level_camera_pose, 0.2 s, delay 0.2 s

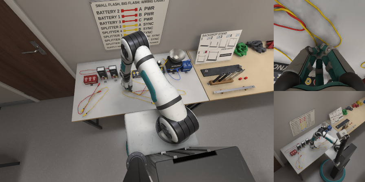R -86 960 510, 1 100 0, -86 1 51, 0, tips 0 -8 148, 9 -6 148, 5 2 149, -4 5 150, -7 -4 151. Base. Camera 1741, 0 90 45, 100 0 0
R479740377501600500414501551000t500500500i500500500m500500500r500500500l500500500 B500500500

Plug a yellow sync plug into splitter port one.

R477738377500600500414500551028t500517488i475511482m484483484r516478481l528510480
